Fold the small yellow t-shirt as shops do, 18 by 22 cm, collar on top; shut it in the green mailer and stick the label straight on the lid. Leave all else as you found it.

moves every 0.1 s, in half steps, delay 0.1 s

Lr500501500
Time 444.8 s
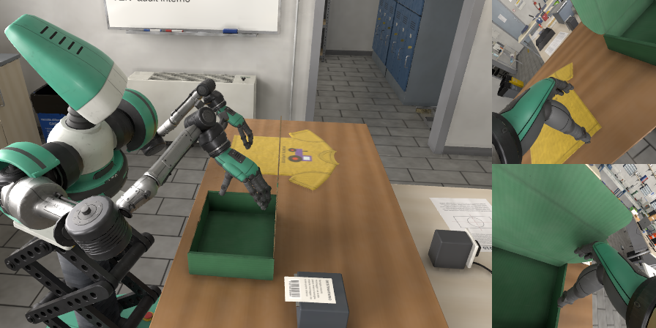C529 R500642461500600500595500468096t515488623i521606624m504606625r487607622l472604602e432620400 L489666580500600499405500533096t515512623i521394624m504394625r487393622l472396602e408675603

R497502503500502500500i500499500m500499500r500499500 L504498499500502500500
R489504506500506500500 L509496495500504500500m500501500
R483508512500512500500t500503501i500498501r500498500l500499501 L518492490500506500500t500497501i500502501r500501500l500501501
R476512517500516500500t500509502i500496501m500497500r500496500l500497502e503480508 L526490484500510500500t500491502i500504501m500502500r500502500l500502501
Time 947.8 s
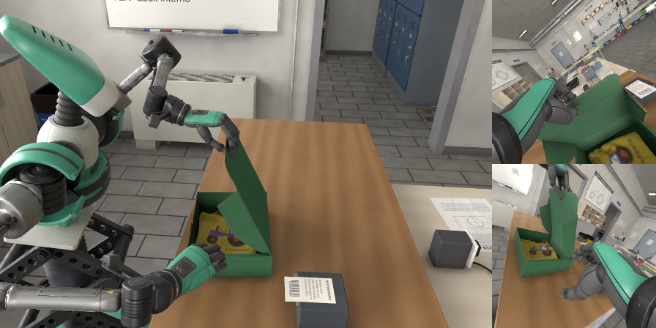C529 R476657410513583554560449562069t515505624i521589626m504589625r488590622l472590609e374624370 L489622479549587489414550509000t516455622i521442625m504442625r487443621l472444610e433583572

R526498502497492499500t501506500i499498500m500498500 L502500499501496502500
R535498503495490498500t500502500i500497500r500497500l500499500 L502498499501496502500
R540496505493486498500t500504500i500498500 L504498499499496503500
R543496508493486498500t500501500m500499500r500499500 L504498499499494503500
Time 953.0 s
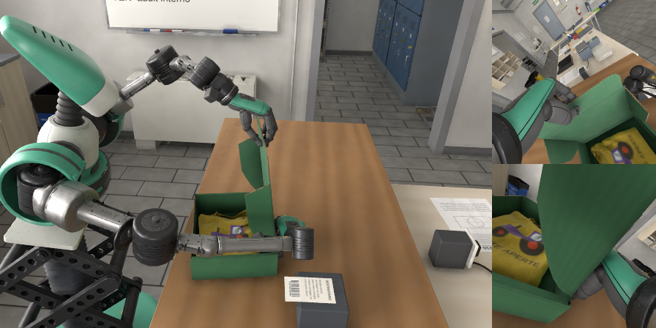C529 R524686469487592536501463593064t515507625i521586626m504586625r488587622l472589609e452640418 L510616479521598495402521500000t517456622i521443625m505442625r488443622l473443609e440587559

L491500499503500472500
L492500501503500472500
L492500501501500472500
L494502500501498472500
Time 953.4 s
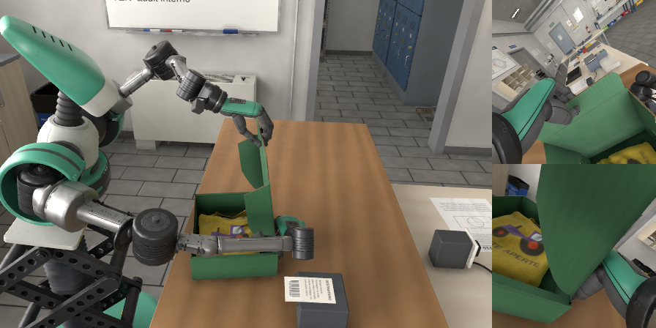C529 R524686469487592536501463593064t515507625i521586626m504586625r488587622l472589609e453640418 L509616479540592496408540501000t517456622i521443625m505443625r488443622l473442609e437585562

L491502499503498472500
L490502497503500472500
L489504500502500470500e494490500
L489504500502498470500
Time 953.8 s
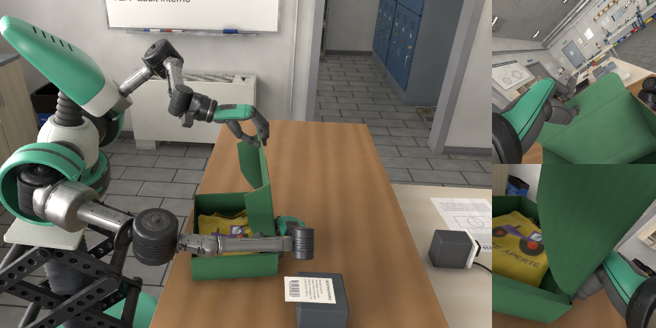C529 R524686469487592536501463593064t515507625i521586626m504586625r488587622l472589609e453640418 L508616479557582497418557501000t517456622i521443625m505443625r488443622l472441610e436584564

L489504500503498472500
L491506499503498472500
L492506501502498470500
L491508499502498470500
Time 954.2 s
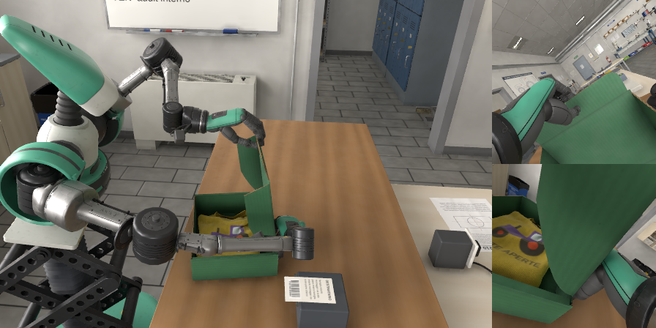C529 R524686469487592536501463593064t515507624i521586626m504586625r488587622l472589609e453640418 L507617479572569498431572502000t517456622i521443625m505443625r488444622l472440610e436583563

L491508499502498470500e502500480
L491508499502498470500e503500478
L491510499502500470500e504502475
L492510501502498470500t501485494m500502499r499500500l502503499
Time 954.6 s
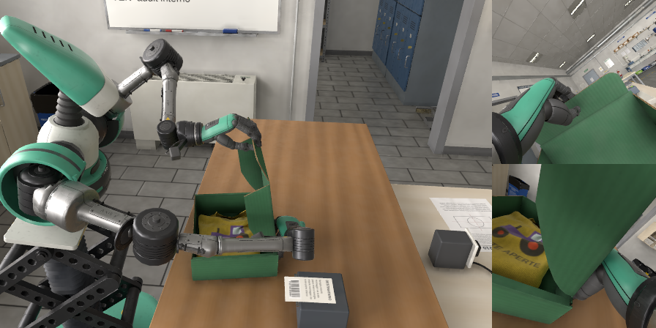C529 R524686469487592536501463593064t515507624i521586626m504586625r488587622l472589609e453640418 L506618479585553499447585502000t517457622i521443625m505443625r488444622l472440610e436583560

R498500501 L492512501502498470500
L494512500501498468500
L496512499502498470500e519528476
L496510501503498473500t501486494m500501499r501503499l501502499e523536488
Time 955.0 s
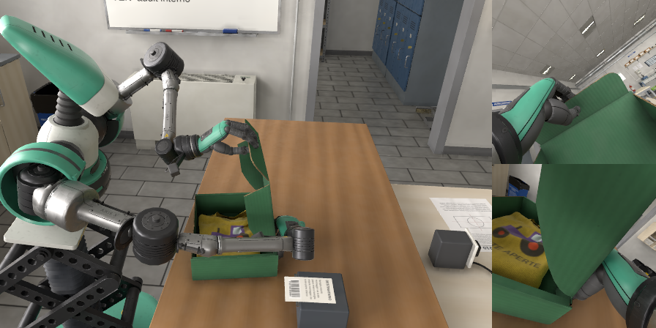C529 R524686469487592537501463593064t515507624i521586626m504586625r488587622l472589609e453640418 L504620479594535499465594503000t517457622i521443625m504444625r487443622l473439610e438585555

L498508501503498478500e523538494
L498506501500498483500e518530496
Rt501501499 L501504502500498487500
L501502502
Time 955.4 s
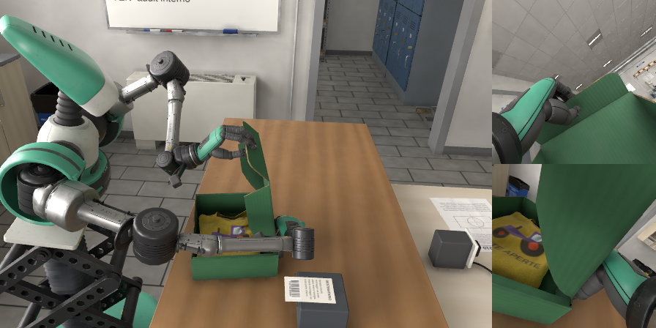C529 R524686469487592537501463593064t515507624i521586626m504586625r488587622l472589609e453640418 L503621479597523499477597504000t517457622i521443625m504443625r487444622l473439609e442591554

Ll501501500
Rt501500500
hold
Rt501499501 L503500501501498496500
L500504500501498491500e509518497
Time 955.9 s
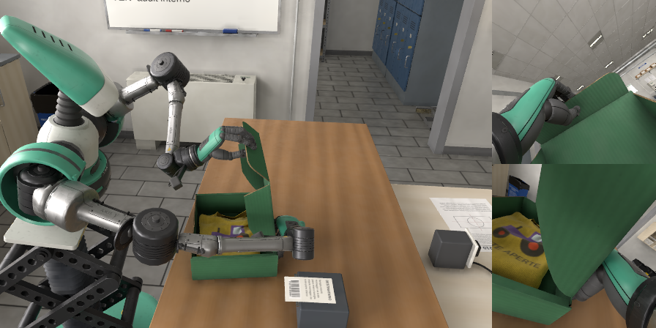C529 R524686469487592536501463593063t515508624i521586626m504586625r488587622l472589609e453640418 L503621479598522499478598504000t517457622i521443625m504443625r487444622l473438610e442592554

L498506501500498489500
L498508501500498489500e512524498
L498508501500498489500e511524496
L498510501500498489500e512526498
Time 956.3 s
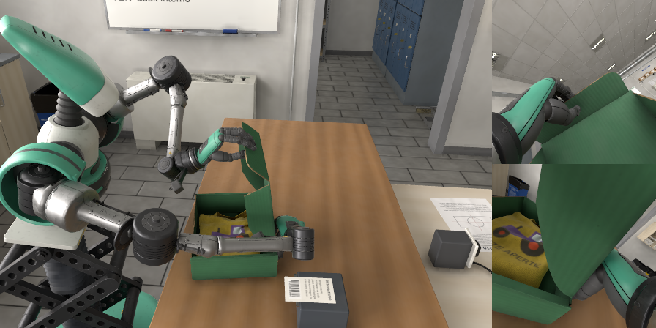C529 R524686469487592536501463593064t515507624i521586626m504586625r488587622l472589609e453640418 L503622479599517500483598505000t517456622i521443625m504443625r487444622l473438610e444595554

L500510500500500489500e509522497
L501510502501500491500e509524497
L501512502502500493500e510524503
L503512501501498496500e509524501
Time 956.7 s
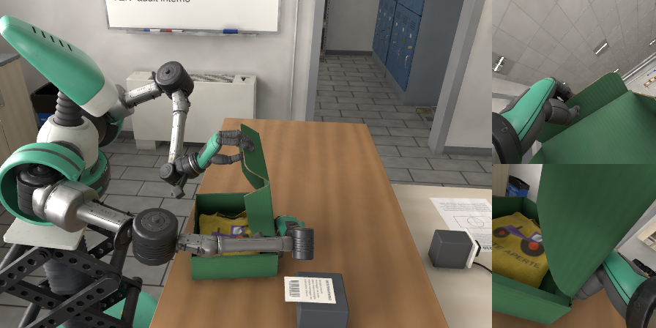C529 R524686469487592537501463593064t515507624i521586626m504586625r488587622l472589609e453640418 L502623479599511500489599505000t517456622i521443625m504443625r487443622l473438610e446599554

L503514501501498496500e508526499
L503514501e508522504
Rt501500500 L503514501499500498500e507522502
Rt500500501 L503514501e508526504
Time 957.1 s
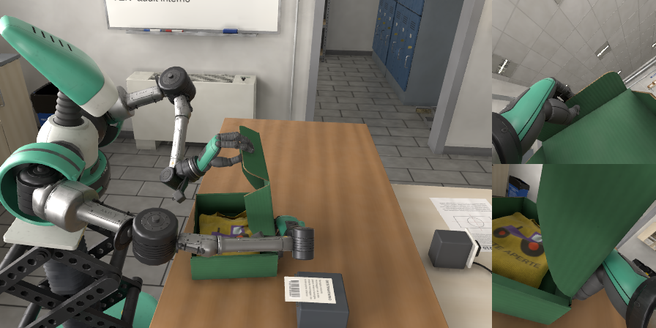C529 R524686469487592536501463593064t515507624i521586626m504586625r488587622l472589609e453640418 L502624479600507500493600505000t517455621i521442625m504442625r487443622l473438610e447603555

Rt500501500 L505514502e506522506
Rt500501500 L505514502e506522504
Rt500499500 L505516502e506526506
Rt501505500i500496500m500498500 L505514502m500504498r500503499e506526504
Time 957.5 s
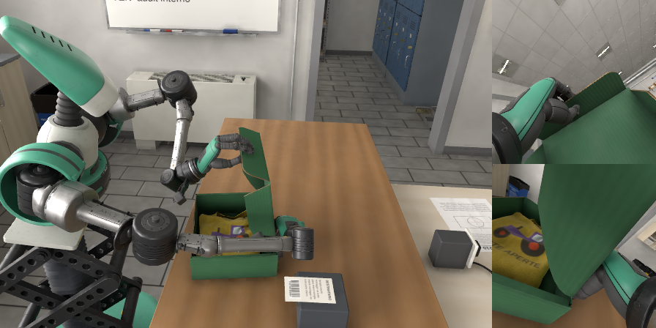C529 R524686469487592537501463593064t515508625i521586626m504586625r488587622l472589609e453640418 L502625479600506500494600505000t517454621i521442626m504441625r487442623l473439610e448607556

Rt501511500i500494500m500497500 L507514502t500494497i500507497m500503499r500502499l500501500e505524509
Rt501510500 L505514502t500499500i500501500m500501500r500501500l500499500e505522507
Rt501505500i500498500m500499500 L504516501t500501500i500499500m500499500r500499500l500498500e505524507
Rt500499500i500501500m500501500 L503514501t500502500i500499500m500499500r500499500l500497500e504522505
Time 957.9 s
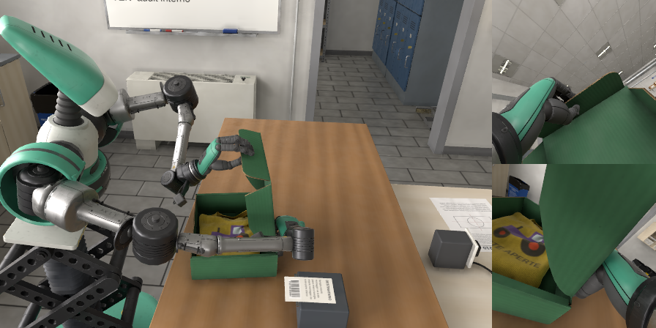C529 R524686468487592537501463593052t515515625i521581626m504584625r488587622l472589609e453640418 L502626479600506500494600505000t517454621i521440626m504441625r487441623l473439610e449611557

Rt500496500i500503500 L503512501499498504500t500501500i500501499l500499500e504522505
Rt500495500 L500512500t500502500i500502499m500501499l500499500e504524505
Rm500501500 L502512499t500506501i499499499m500498499r501497499l500496500e503524503
Rt501497500i500502500 L503512501t499510502m500497499r501494499e502522506
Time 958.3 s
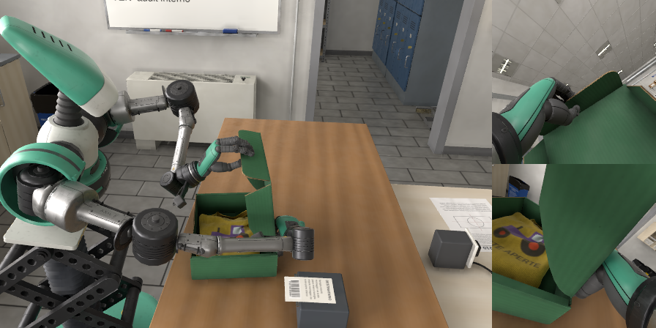C529 R524686469487592537501463593056t515513625i521583626m504585625r488587622l472589609e453640418 L501627478600507501493600505004t517455621i521436626m504437626r487438623l473436610e450615558

Rt501498500 L503512501499500503500t499511502i500499499m500497499r501494498l500496499e502522506
Rt501498500 L500514500t499511502i500500499m500497499r501496498l500496499e502524506
Rt500496500i500502500m500501500 L500514500499500503500t499510502i500500499m500497499r501497498l499496499e502526506
L500514500t499508501i500500499m500497499r501497499l499496500e502526506
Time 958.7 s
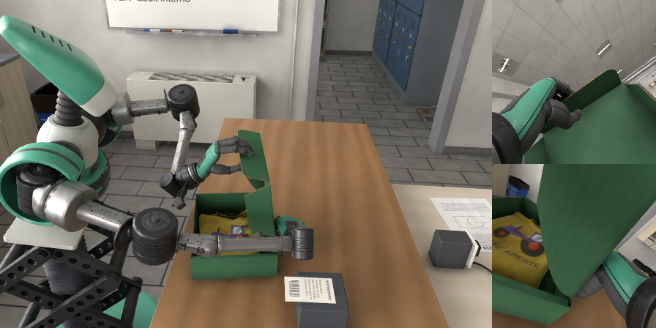C529 R524686469487592536501463593060t515510625i521585626m504585625r488587622l472589609e453640418 L501629478600508501492600504021t516467623i521431626m504431625r488431622l473430609e450619559

Rt500496500i500501500 L498514501499500503500t500507500i500500498m500497499r500496499l499495500e501524504
Rt500498500 L497514499497500503500t500505500i500500499m500498500r500498500e501524504
Rt500500499 L497512499t500506500i500498499m500497501r499498501l500496500e499524504
Rt500501500 L496514499i500498500m500499501l500497500e499526504
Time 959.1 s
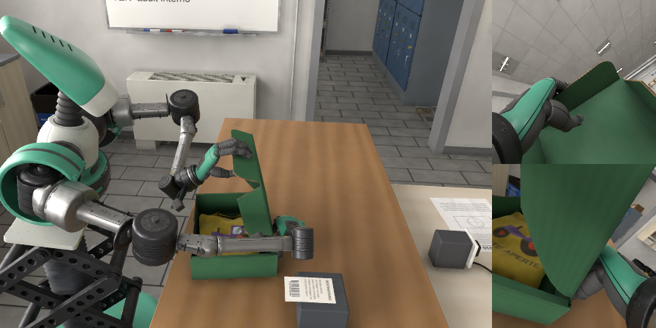C529 R524686469487592536501463593065t515506625i521586626m504586625r488587622l472589609e452640417 L500631478600509501491600503033t515476624i521428624m504427624r488427620l472424609e451624560

L496512499499500503500t500505500i500497500m500498500r499498501l500496500e499524504
L497514499r500498500e499526504
L500514500t500504500i500497500m500497500r500496500l501497500e499526503
L497514499496500501500m500498500e499526503
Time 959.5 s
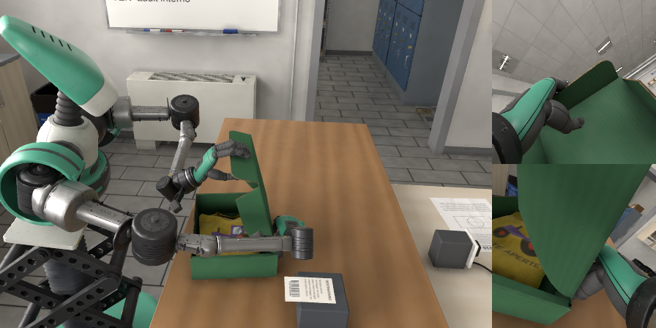C529 R524686469487592536501463593064t515507625i521586626m504586625r488587622l472589609e452640418 L499632478599510502490599502043t515481624i521423625m504423625r487424622l472418609e451629561

L497514499t500504500i500497500m500497500r500496500l501498500e499526503
L497514499497502503500i500498501e497526503
L497514499t500504500i500497501m500497500r500496500l501500501e498526505
L497514499499500503500e497526503
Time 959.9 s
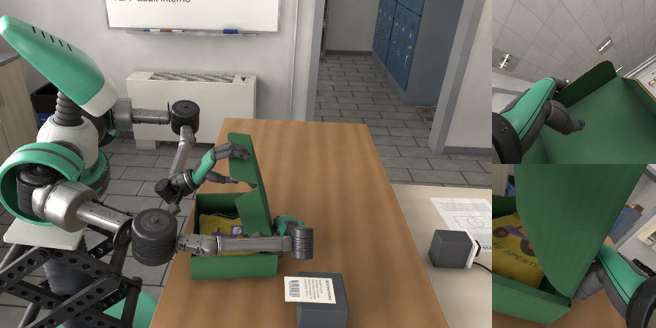C529 R524686469487592536501463593064t515507625i521586626m504586625r488587622l472589609e452640417 L498634478599511501489599500052t515485624i521418625m504418625r487418622l473414608e450633561

L497516499499500503500t500504500i500498500m500497500r500497500l500499501e496526501
L497512499l500500501e496524501
L495514498497500503500t500504500i500498500m500498499r500497499l500499501e496526501
L495514498e496526499
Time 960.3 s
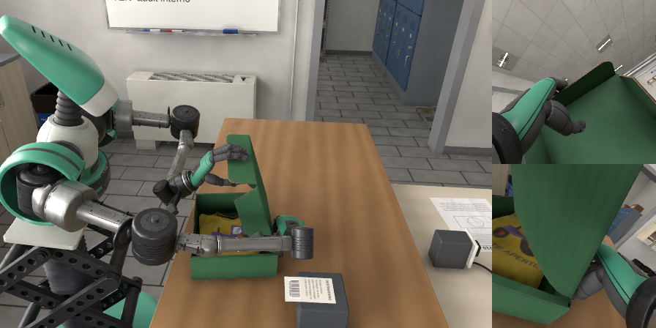C529 R524685469487592536501463593064t515507625i521586626m504586625r488587622l472589609e452640417 L497636478599512501488599500060t515489624i521414625m504414626r487414622l472411609e450638562

L497512497l501502501e496520499
R500500500 L499508498499502503500i499502500m500502500l501501500e496512501
Lr500502501
Li499503500m500503500
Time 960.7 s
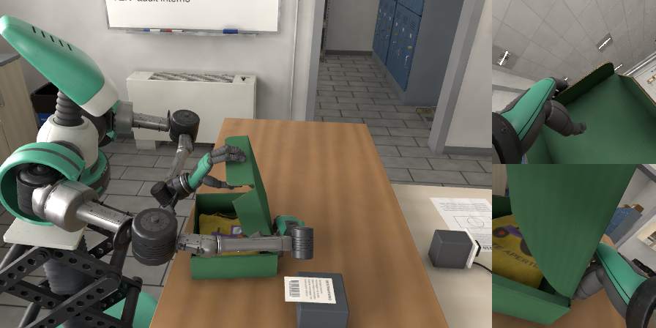C529 R524686469487592536501463593064t515507625i521586626m504586625r488587622l472589609e452640417 L495637478599513502487599499065t514491624i521412626m504412625r487412621l472410609e449642562

Li500503500m500503500l501501500
Li500503500m500504500
Li500504500r500502500l501500500
Ll500498499
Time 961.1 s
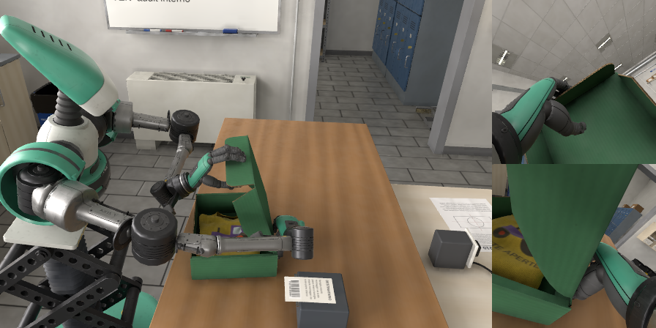C529 R524686469487592536501463593064t515507625i521586626m504586625r488587622l472589609e452640417 L495637478599513501487599499064t514492624i521413625m504413625r487413622l473413610e449642562

L504506499m500504500
L504508499i500504500e498514501
L506512498l500497499e496522501
L506514498m499504500l500497498e494526502
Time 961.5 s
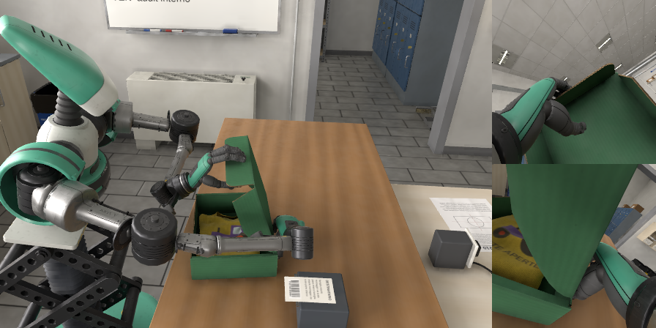C529 R524685469487592536501463593064t515507625i521586626m504586625r488587622l472589609e452640417 L495637478599513501487599499063t514492624i521414625m504414625r487414622l473413610e449642562

L508516499r500502500l500496498e492524503
L508518499i500505500m500506500l500497498e492524503
L508520499i500506500l499497498e492524503
L508520499m500508499r501504500l499495497e492524503
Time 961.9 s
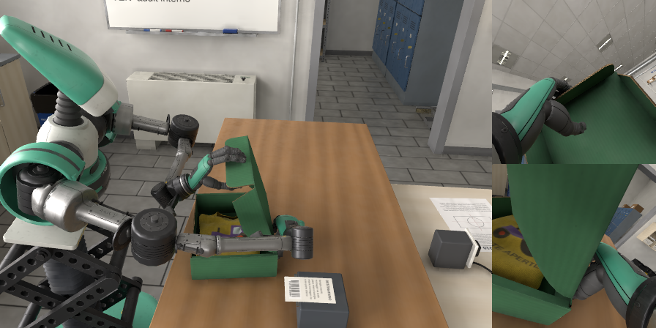C529 R524685469488592536501463593064t514507625i521586626m504586625r488587622l472589609e452640417 L495638478599512501488599498065t514492624i521412625m503412625r487412622l473413610e448647563

Rt501500500 L511518500i500508500l498494497e492520503
Lm500510499r501505500l499496499
Li500509500
Li500510500m501511499r500506500
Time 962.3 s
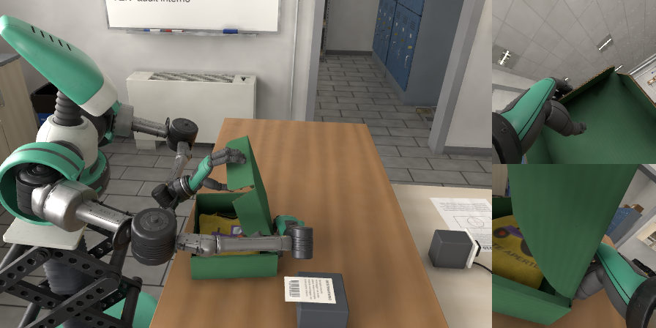C529 R524685469487592536501463593064t514507625i521586626m504586625r488587622l472589609e452640417 L496638478599512501488599498065t514492624i521412625m504411625r488412622l473411609e447650563

hold
Li500510500m500511499
Rt502500499 Li500510500m500511499r500505500
Ri500500499 Li500510500m500511499
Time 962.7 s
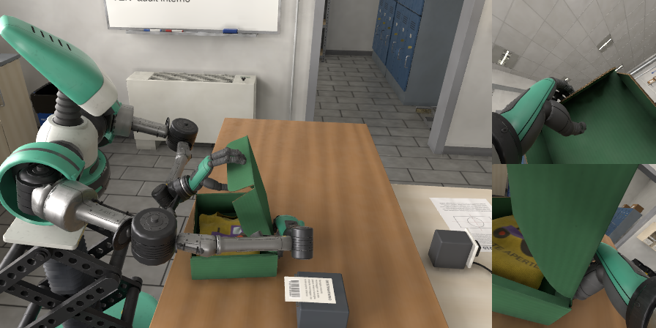C529 R524685469487592536501463593064t514507625i521586626m504586625r488587622l472589609e452640417 L496638478599512501488599498064t514492624i521413625m504413625r487414622l472409609e447650563

Lm500511499
Li500510500
Lm500511499
hold
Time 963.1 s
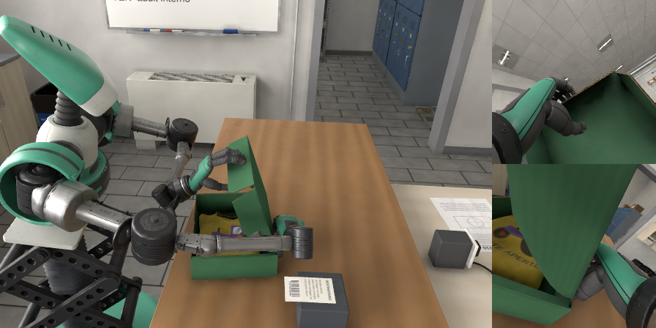C529 R524685469487592536501463593063t515508624i521586625m504586625r488587622l472589609e452640417 L496638478599512501489599498063t514492624i521414625m504414625r487415622l472409609e447650563

Rt502499501i501500501 L508512499500500506500
L506508500501500508500
L506506500501500510500m501511499
L504502501500502513500r501502500
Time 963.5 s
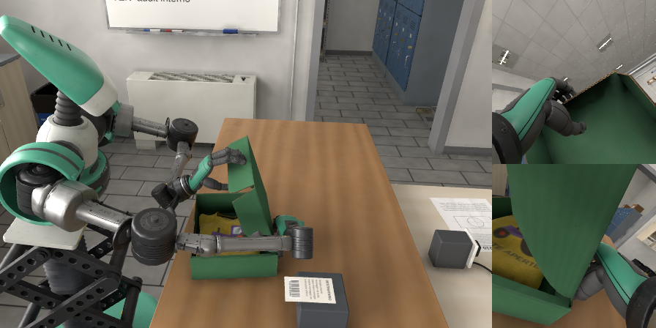C529 R524685469487592536501463593064t515507624i521586625m504586625r488587622l472589609e452640418 L496638478599513501487599498062t514492624i521415625m504415625r487416622l472409609e447650563

L504496499500502513500
L504492499501502515500m500509499r501500500
Rt501500500 L501490497501502515500i500506500
L499486498499502515500m500506500r499498500
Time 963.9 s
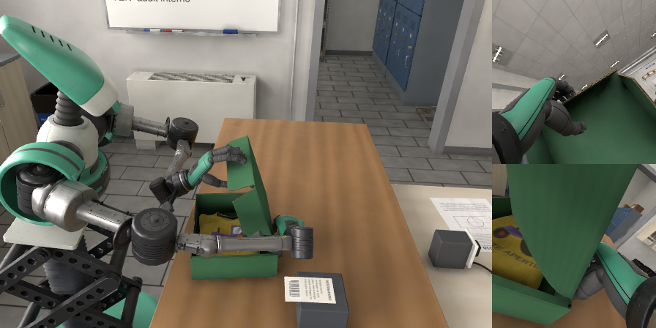C529 R524685469487592536501463593064t515507624i521586626m504586625r488587622l472589609e452640417 L496636478598519500481598499059t514492624i521418625m504418625r488417622l472409609e447649564

L500484500499502515500i500503500m500504500r499497500
L500480500500502519500i500501500
L500478500499504522500i500499500m500501500
Rt501500500i499500500 L497472499498504524500m500499500e504486499
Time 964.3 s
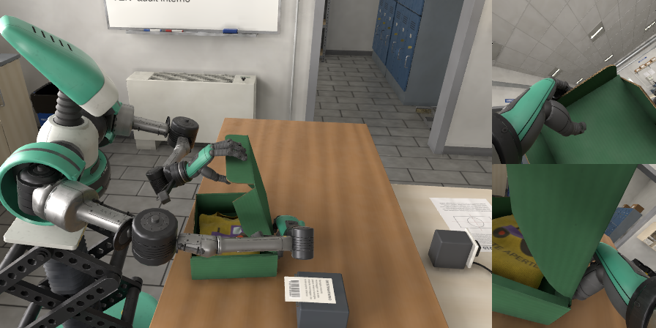C529 R524686469487592536501463593064t516507624i522586626m504586625r488587622l472589609e452640417 L495633478596529499471596499056t514492624i521420625m504421625r488415622l472409609e447648564

Rt500501500 L496470499498504524500i500496500m500498500e506482498
Rt499500500 L496468499499502522500i500495500m500495500l500501500
L496472501500502519500m500495500
L498476501499502515500l500501500
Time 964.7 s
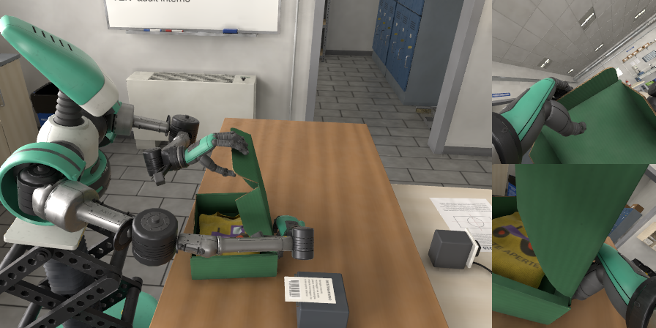C529 R524686469487592536501463593064t516507624i521586626m504586625r488587622l472589609e452640417 L495628478589545497455590499059t514492624i521417626m504419625r488414622l472409609e448645564

L498482501500502511500l500502500
L498488501498502507500m500499500
L498494501499500504500
hold
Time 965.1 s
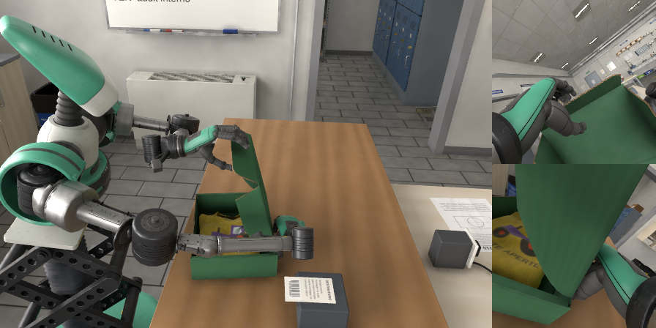C529 R524686469487592536501463593064t515507624i521586626m504586625r488587622l472589609e452640417 L494624478585552495448585499061t514492624i521415625m504415625r488414622l472412609e448644563

hold
L497500499
L497500497
L492502496
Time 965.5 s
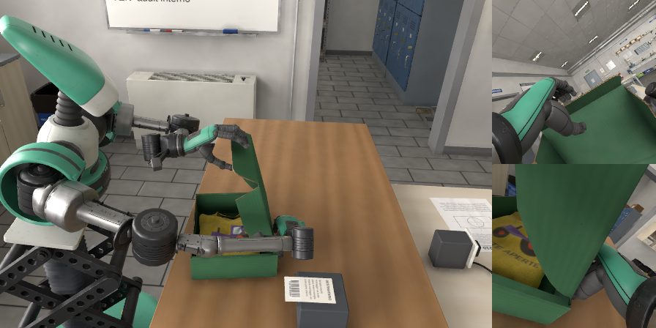C529 R524686469487592536501463593064t515507624i521586626m504586625r488587622l472589609e452640417 L494624478585553496447585499062t514492624i521415625m504415625r488414622l472412609e448644562

L490506495
L485508493501500502500
L482510491
L478512493499500503500
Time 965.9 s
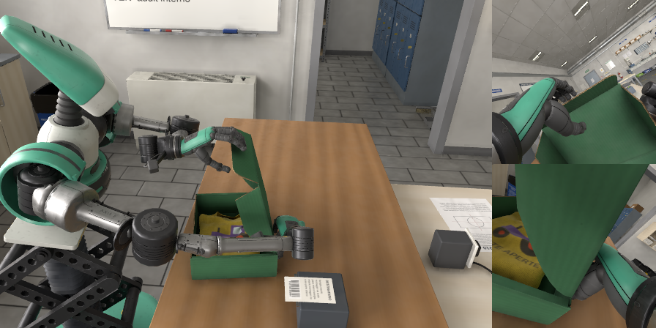C529 R524686469487592536501463593064t515507624i521586626m504586625r488587622l472589609e452640417 L491625477584553496446584499062t514492624i521415625m504415625r488414622l472412609e448644561

L477514495499502503500
L476518498
L474520498501502502500e499504503
L470522500501502502500
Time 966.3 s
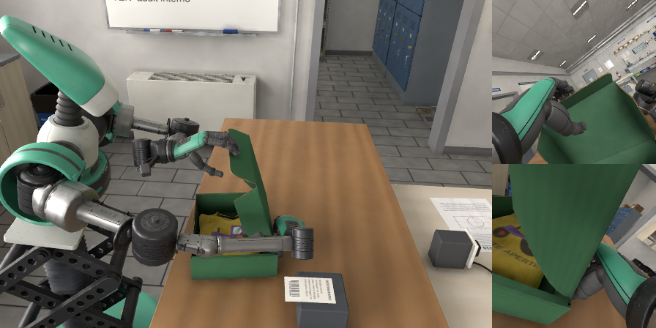C529 R524686469487592536501463593064t515507624i521586626m504586625r488587622l472589609e452640417 L487629476584554495445584499062t514492624i521414625m504414625r488414622l472412609e448646560

L470524500501502502500
L472526499501502502500
L474526498501502502500
L476526498501502502500
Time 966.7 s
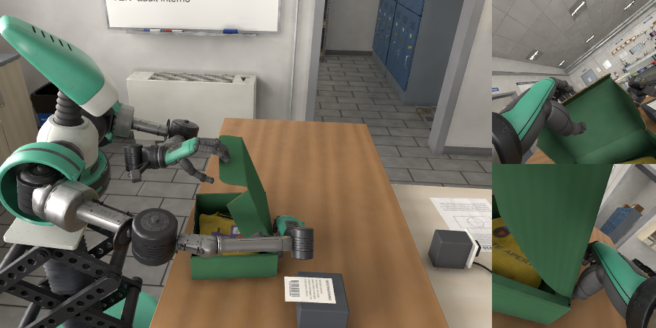C529 R524686469487592536501463593064t515507624i521586626m504586625r488587622l472589609e452640417 L481633476583555493445583500063t514492624i521414625m504414625r488414622l472412609e447648560

L477528500501502502500
L478530499501504502500
L480530498i500502500m500502500e497510503
L480532498499502503500e497508503
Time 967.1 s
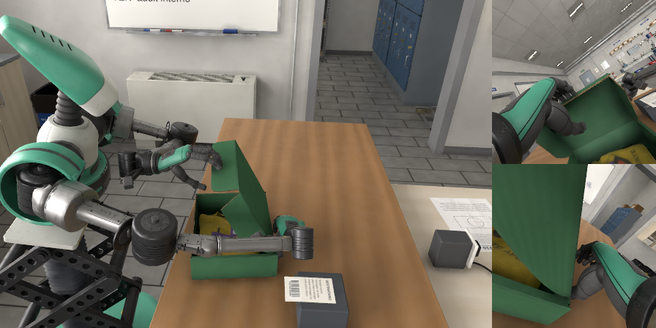C529 R524686469487592536501463593064t515507624i521586626m504586625r488587622l472589609e452640417 L475639475583556492444583502063t514492624i521414625m504413625r488414622l472412609e446651560

L483532500499502504500
L485532499501504504500
L485534501501504504500m500504501e487530506
L487536500501504504500i500499500e481544507
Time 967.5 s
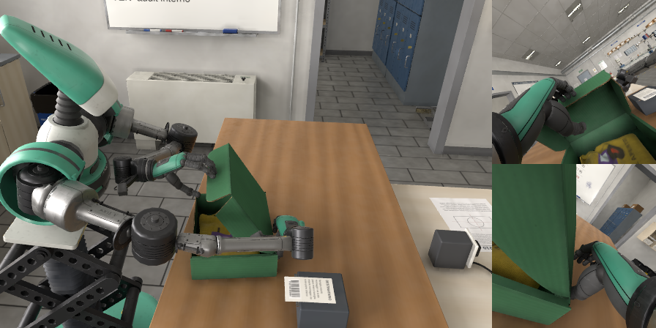C529 R524686469487592536501463593064t515507624i521586626m504586625r488587622l472589609e452640418 L471645475582556490444583503063t514492624i521416625m504412625r488414622l472412609e446653561

L487536500499504504500i500499500m500505501e477550508
L491532499m500506500e477542508
L494528500501504502500m500506500e480534509
L498524501m500506500e482528508
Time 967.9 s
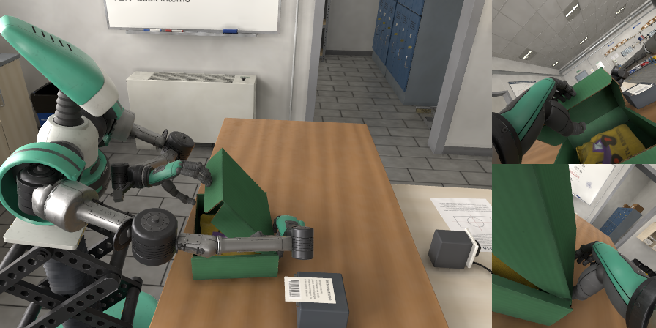C529 R524685469487592536501463593064t514507624i521586626m504586625r488587622l472589609e452640417 L468651475581557488443582504062t514492624i521415625m504414625r488414622l472412609e442662562

L500520500501502504500e486524507
Rt502501500i501500500 L502512499e491514503
hold
Lm501502500
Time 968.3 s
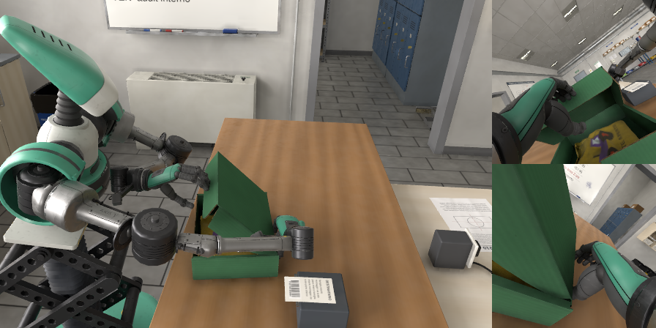C529 R524686469487592536501463593064t514507624i521586626m504586625r488587622l472589609e452640417 L467653475581558487443582505061t514492624i521415625m504417625r488414622l472412609e439666563

Rt503500500 Lm501501500
hold
L503508501m500500501e493510505
Rt503501500 L500512500499502503500m500499501e487518505
L496518499m500499501e483524506
L494522500501504502500e481524507
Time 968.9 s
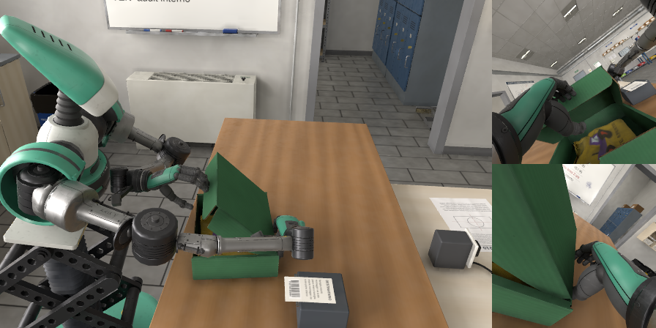C529 R524686469487592536501463593064t514507624i521586626m504586625r488587622l472589609e452640418 L466654475580558486442581505061t514492624i521415625m504416625r488414622l472412609e438668563

L491530499501504504500m500500501
L489532500501504504500
L489534500501504504500m500500501
L490534501501504502500
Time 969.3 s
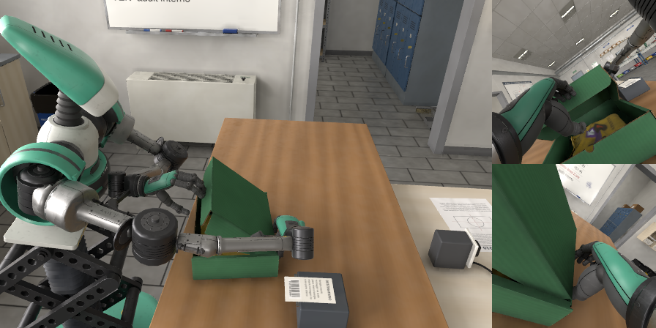C529 R524686469487592536501463593064t514507624i521586626m504586625r488587622l472589609e452640417 L463660475580559485442581507062t514492624i521415625m504415625r488414622l472412609e434672564

Rt504501500 L491536499499504503500
Ri500499499 L493536498
L494538500501502502500m500499500e493504511
L494536500501504502500
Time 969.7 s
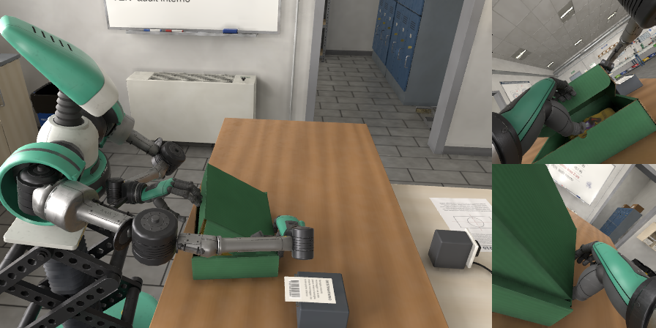C529 R524686469487592536501463593064t515507624i521586625m504586625r488587622l472589609e452640417 L460666475579559483442581508062t514492624i521415625m504415626r487414621l472412609e432674566

Rt504501501 L496532501
Ri501501500 L498530501
Ri501501501 L500522500501502502500
L502518499
